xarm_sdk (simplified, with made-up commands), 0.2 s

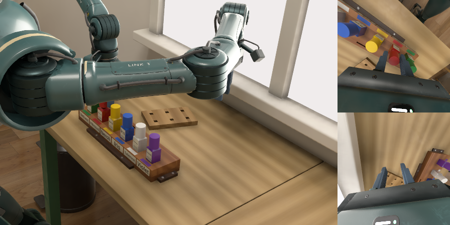R 569 -200 164, -1 0 -100, -92 -39 0, 38. L 343 23 98, -1 0 -100, -36 93 0, 33. Base. Camera -242 -943 699, 57 66 -49, 79 -61 7
right.set_servo_cartesian([569.1, -199.9, 163.5, 179.8, 0.4, -67.0])
right.set_gripper_position(292)
left.set_servo_cartesian([342.8, 22.9, 98.1, 180.0, -0.5, -158.6])
left.set_gripper_position(254)
base.move(0.0, 0.0, 0.0)

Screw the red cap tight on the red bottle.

right.set_servo_cartesian([569.1, -200.1, 163.5, 179.8, 0.4, -67.0])
left.set_servo_cartesian([342.4, 23.1, 98.2, 179.7, -0.4, -146.7])
left.set_gripper_position(6)
base.move(-0.2, 0.0, 0.0)
